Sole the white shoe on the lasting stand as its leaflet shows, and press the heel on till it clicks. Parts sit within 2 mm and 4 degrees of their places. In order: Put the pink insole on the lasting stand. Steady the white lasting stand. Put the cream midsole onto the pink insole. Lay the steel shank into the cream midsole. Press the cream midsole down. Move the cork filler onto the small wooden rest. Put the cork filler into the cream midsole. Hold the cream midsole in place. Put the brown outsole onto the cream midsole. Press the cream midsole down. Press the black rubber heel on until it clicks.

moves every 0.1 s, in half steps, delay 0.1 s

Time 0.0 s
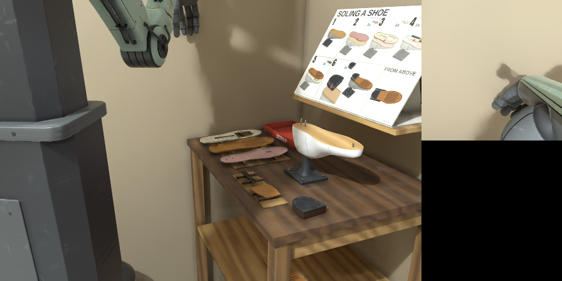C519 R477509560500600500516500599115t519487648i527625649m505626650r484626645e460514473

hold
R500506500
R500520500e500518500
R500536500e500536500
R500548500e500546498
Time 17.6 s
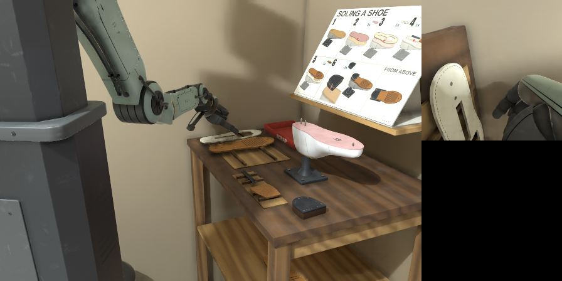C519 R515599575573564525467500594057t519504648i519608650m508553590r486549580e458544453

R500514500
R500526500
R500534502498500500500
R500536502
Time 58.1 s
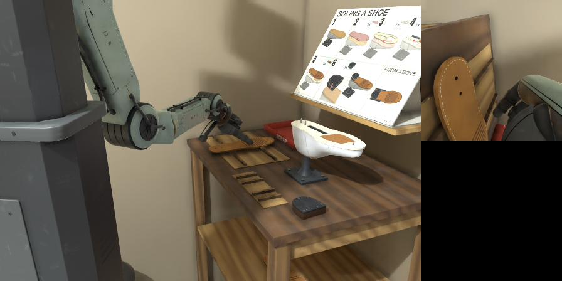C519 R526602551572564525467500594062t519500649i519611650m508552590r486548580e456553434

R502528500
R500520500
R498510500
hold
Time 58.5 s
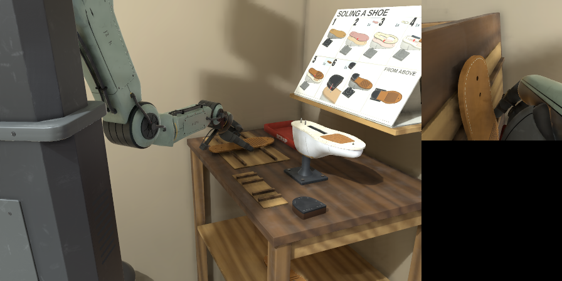C519 R527608551573564525467500595062t519500649i519611650m508552590r486548580e457552435

hold
hold
Rt500503500i500497500
Rt500505500i500495500
Ri500495500
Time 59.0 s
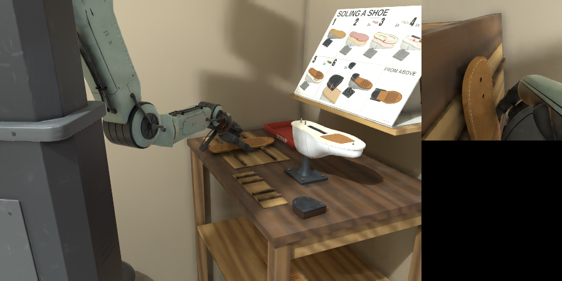C519 R526608551573564526467500594060t519502649i519610650m508552590r486548580e457552435

Rt501505500i500495500
Rt501504500i500500501
Rt500501500i500499500
Rt501509500i501490500m500500498r500500498
Rt501517500i502480499m500499496r500500496
Rt502524499i502475499
Rm500500496r500500496
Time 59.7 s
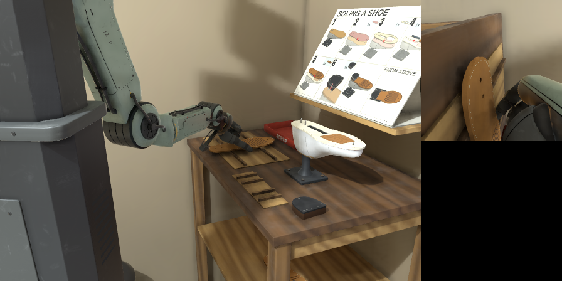C519 R526608551573564525467500594053t519506649i520605650m508552587r486548577e457552435

Rt502526498i502475498m500500496r500500497
Rm500500496r500500497
Rm500500496r500501497
hold
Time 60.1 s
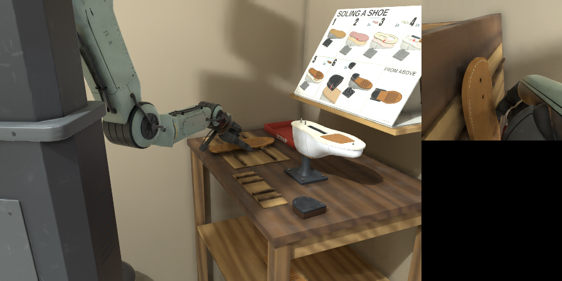C519 R526608551573564526467500594052t519507649i520604650m508551582r486548573e457552435

Rm500500496r500501497
hold
Rm500501497r500501497
R502494500
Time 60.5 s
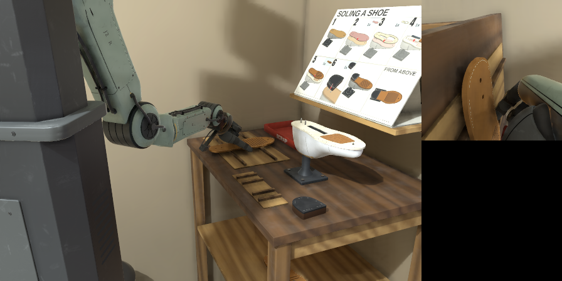C519 R526608551573564526467500594052t519507649i520604650m508552578r486550569e457552435

R502484498500502502500
R505468493501506504500m500502499r500502499
R507454486501510506500
R513436477500516510500
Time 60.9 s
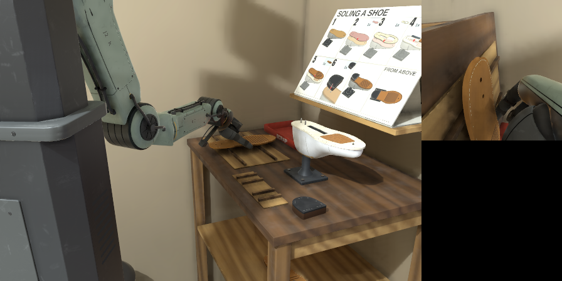C519 R527603550572565524470499595053t520507649i520604650m508554576r486552567e456553434

R520420463501524514500
R525410456501530516500
R526410451501534516500
R528412451500536516500
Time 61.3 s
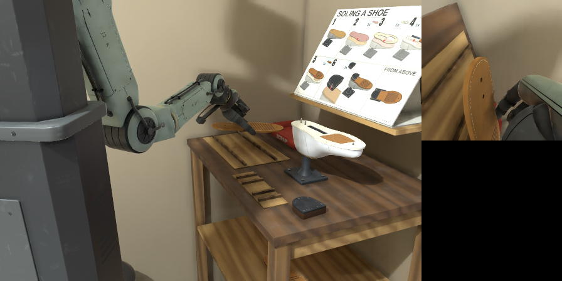C519 R531586541567573512488495599053t520507649i520604650m508554576r486552567e456553431

R528416451499536515500
R528418451498538511500
R528424449496540509500
R530428448496540509500
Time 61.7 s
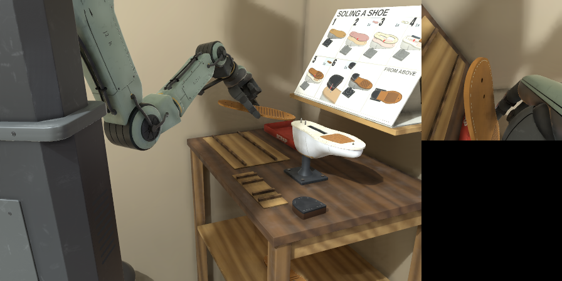C519 R537569529560579494516495599053t520507649i520604650m508554576r486552567e458553433

R530432448495538507500
R529442446495538503500
R531450444492540502500
R532458442492540502500
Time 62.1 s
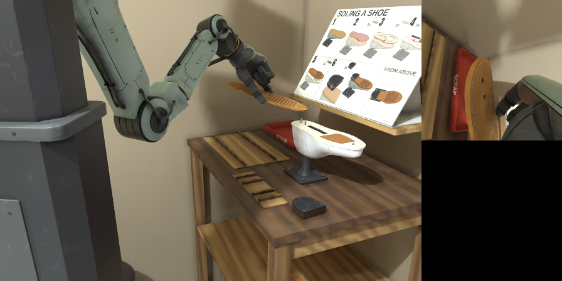C519 R543555517552582476543499590053t520507649i520604650m508554576r486552567e462550439

R532468440492538500500
R533480437491538498500
R535492435489538496500
R538506432489538494500
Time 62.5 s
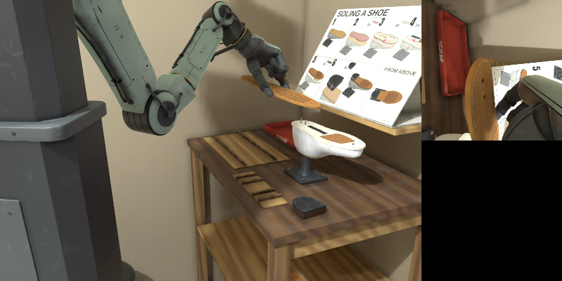C519 R549549502543580458567503574053t520507649i520604650m508554576r486552567e466548442

R539520428488536492500
R541532425486536491500
R541542425485536489500
R546544428487532487500
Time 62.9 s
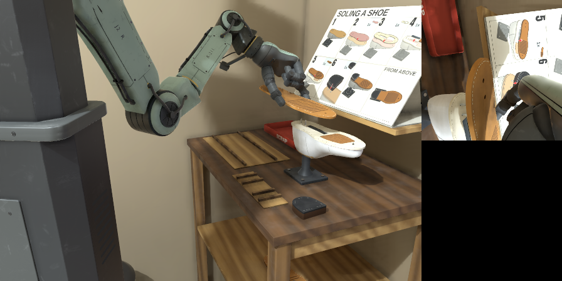C519 R558554486533574441585504552053t520507649i520604650m508554576r486552567e468547441

R551544435487528487500
R551536452487522488500
R543524474490514492500
R531512491
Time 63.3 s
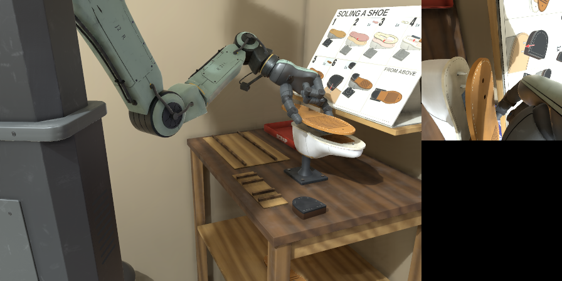C519 R568562473526566429594501534053t520507649i520604650m508554576r486552567e470547439

R512506499500502498500
hold
hold
hold
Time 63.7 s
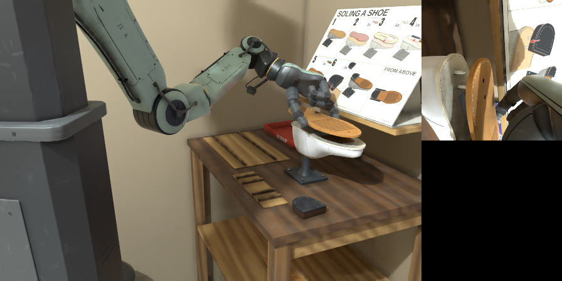C519 R571564472525565428595500532053t520507649i520604650m508554576r486552567e473546440

R504500501498498500500t500525498
R507504503
R511506504500498500500
R513510505
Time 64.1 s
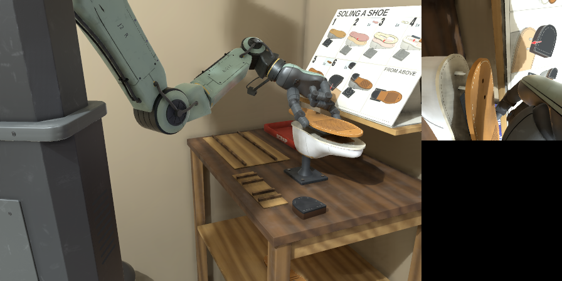C519 R572564473526564428594500533053t520507649i520604650m508554576r486552567e473546440

R511516506500498500500
R507522505
R502524502498498498500
R500522500
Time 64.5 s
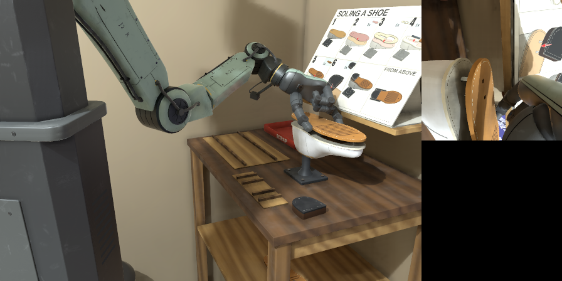C519 R574568474526564428594500534053t520507649i520604650m508554576r486552567e474546441

R500516500496500499500
R500510500495500497500
R500506500
hold
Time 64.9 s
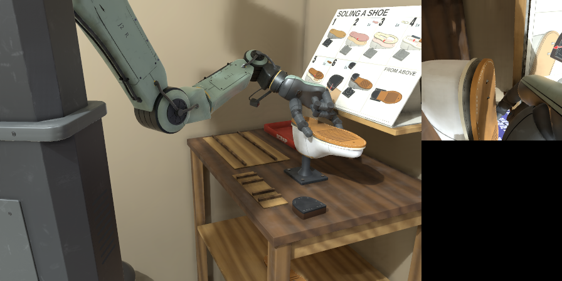C519 R574572474528561426594500535053t519507649i520604650m508554576r486552567e473546441

R500500500
hold
Rt501519499i501482499
Rt500506500i500494500
Rt500499500i500501500
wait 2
Rt500499500i500501500
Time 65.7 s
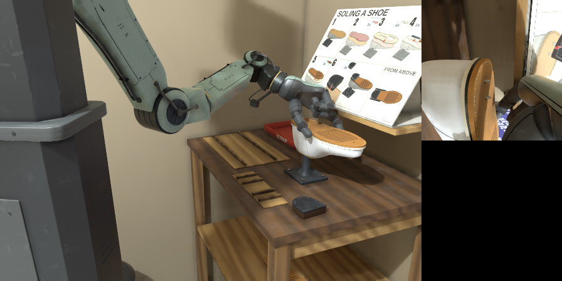C519 R574572474528561426594499535056t519505648i520606650m508554576r486552567e473546441

Rt500498500i500503500
Rt500495500i500506500m500499504r500498503
Rt500496500i500504500m500498508r500497507
Rt500498500m500498509r500497508
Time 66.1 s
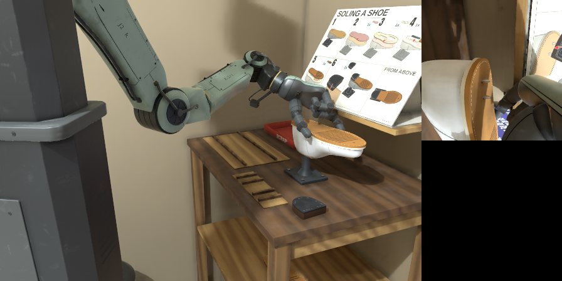C519 R574572474528561426594499535060t519503649i520609650m508554577r486552568e473546441

Ri499500500m500499508r500498507
Rm500500505r500499505
Rm500501503r500500504
hold
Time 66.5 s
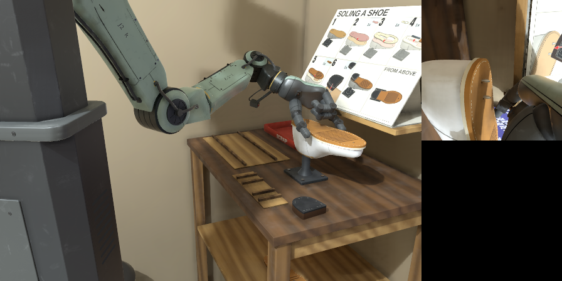C519 R574572474528561426594499535062t519501649i519611650m508552588r486548577e473546441

Rm500500501
R500498500
R497486497500498502500
R492474492503494505500
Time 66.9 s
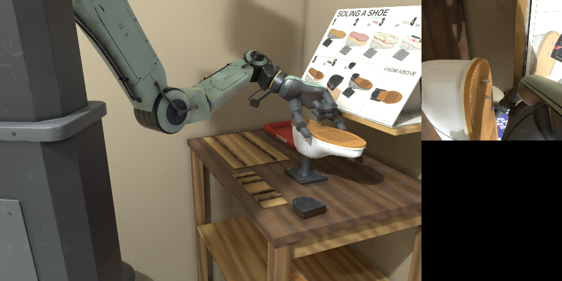C519 R574571474528561426594500535062t519501649i519611650m508552589r486548580e473546441

R482470483508486508500
R474472475510478510500
R466478468511472512500
R464482465513468512500
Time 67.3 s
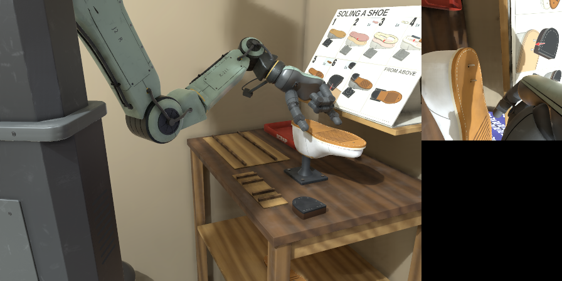C519 R570565470533568434588503547062t519501649i519611650m508552589r486548580e469549435

R463488463513468512500
R463492463510466510500
R466496465510466508500
R468500464510466508500
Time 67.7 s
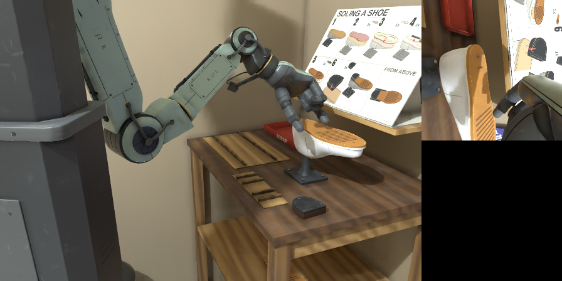C519 R562563463543576451572504569062t519501649i519611650m508552589r486548580e460555422

R470504466510464506500
R472508467509464504500
R474512467507464503500
R479514468506464499500
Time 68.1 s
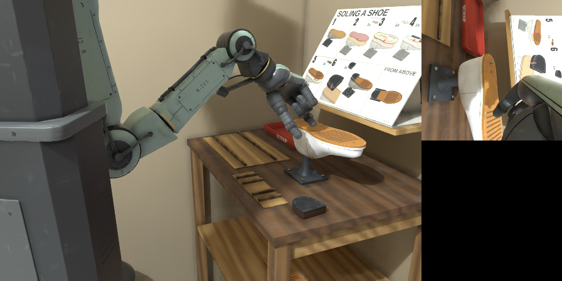C519 R556564457551580469550501586062t519501649i519611650m508552589r486548580e451557411

R483518471505464497500
R486522472505464497500
R490526472505462495500
R494532473503462493500
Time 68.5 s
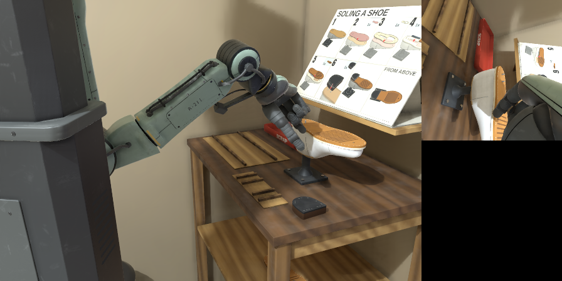C519 R553568451559580488524496597062t519501649i519611650m508552589r486548580e442558406

R499536476502464491500
R501538477501466487500
R503542477501466485500
R504546479501466485500
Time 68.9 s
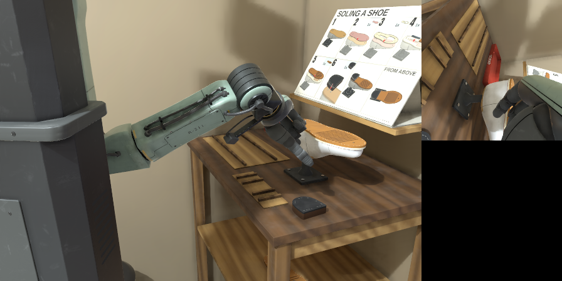C519 R553576446567574507496494600062t519501649i519611650m508552589r486548580e438558405

R505548478499466484500
R507550478498468482500
R508552480498470482500
R506552482498474482500
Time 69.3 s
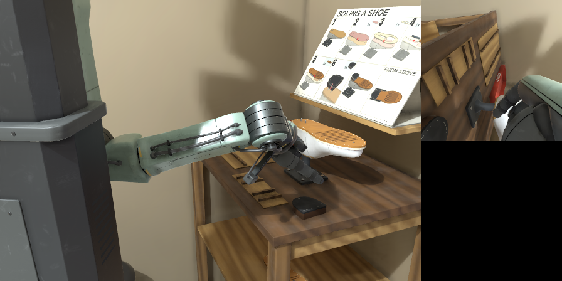C519 R554586442572565525470496595062t519501649i519611650m508552589r486548580e440558406

R503546487499482486500
R502536491498488490500
R501522496
hold
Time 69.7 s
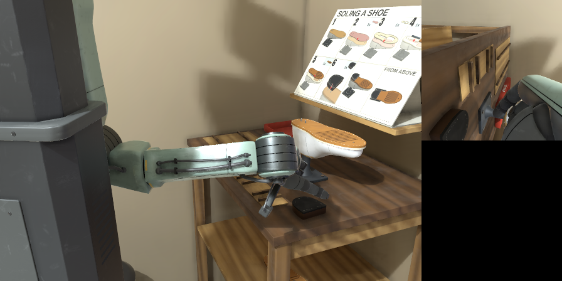C519 R555595440574558534458500591062t519501649i519611650m508552589r486548580e443558405

hold
hold
R498510500t500504500i500497500
R498522502t500506500i500496500
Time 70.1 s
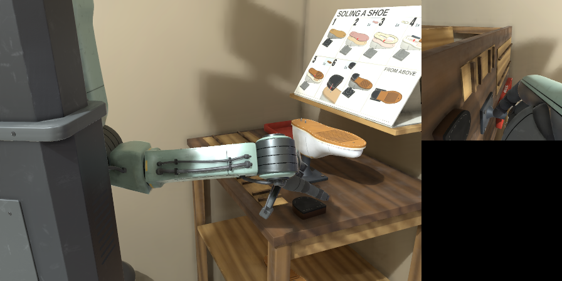C519 R555596440574558534458500591062t519501649i519611650m508552589r486548580e443558405

R498534502498502502500t500506500i500496500
R500540500t500505500i500496500
R500538500t500505500i500496500
R500530500t500515500i501485500m500500497r500500497
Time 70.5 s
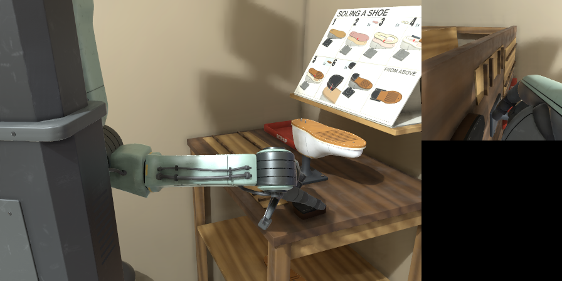C519 R555603440573559533459500591052t520508649i519605650m508552589r486548580e443558405

R500524500t499500500i500499500m500500501r501500500
R500516500t500496500m500500501r500500501
R498508500t501493500
R500502500t500497500
